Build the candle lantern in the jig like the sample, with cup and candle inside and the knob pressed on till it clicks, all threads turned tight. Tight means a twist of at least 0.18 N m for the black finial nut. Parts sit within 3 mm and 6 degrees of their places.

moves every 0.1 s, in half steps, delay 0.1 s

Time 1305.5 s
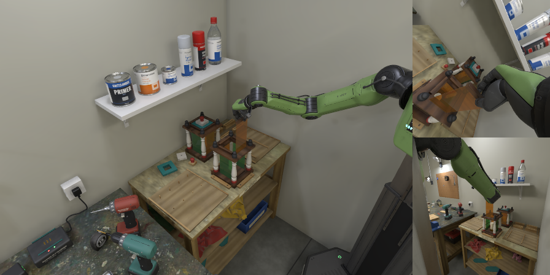C536 R533663515520592533425492566007t515535624i524556625m506557625r490538559e609645502

R500500500
R500502500
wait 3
R500502498
R500504498e500506500
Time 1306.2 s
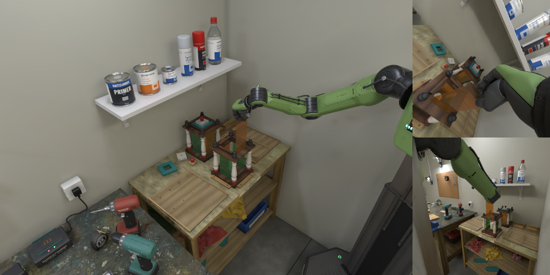C536 R533663515520592533425492566007t515535624i524556625m506557625r490538559e609645502

R500508500e500508500
hold
hold
hold
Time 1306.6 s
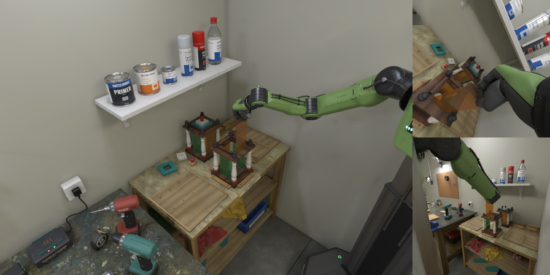C536 R533663515520592533425492566007t515535624i524556625m506557625r490538559e609646502

R498504500
R500500500
R500496500e502492500
hold
hold
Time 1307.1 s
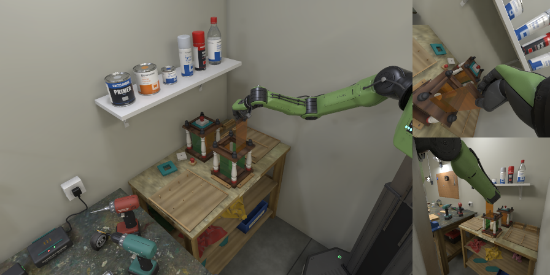C536 R533663515520592533425492566007t515535624i524556625m506557625r490538559e609645502

hold
hold
hold
hold
